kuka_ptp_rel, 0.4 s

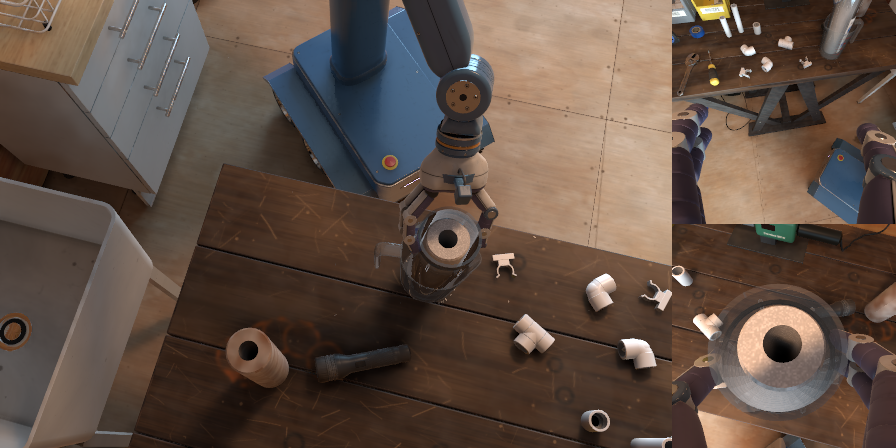R joints 150 3 99 123 27 -18, 668 -325 1134, 52 -36 -78, -48 -87 9, 85, tips 0 -55 146, 12 45 147, -12 49 147. L joints 172 20 99 24 -51 13, 574 193 1288, 39 -57 -72, -84 -54 -3, 126, tips 0 75 145, 12 -74 147, -12 -74 147. Torso joints 775. Camera 844 -582 2066, -28 13 -95, 51 86 -3

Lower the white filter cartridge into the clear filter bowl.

R: PTP_REL {A1 -0.11, A2 0.17, A3 0.20, A4 -0.66, A5 -0.14, A6 0.56}
R: GRIP(69.9)
L: PTP_REL {A1 -0.06, A2 -0.07, A3 -0.10, A4 0.08, A5 -0.03, A6 -0.04}
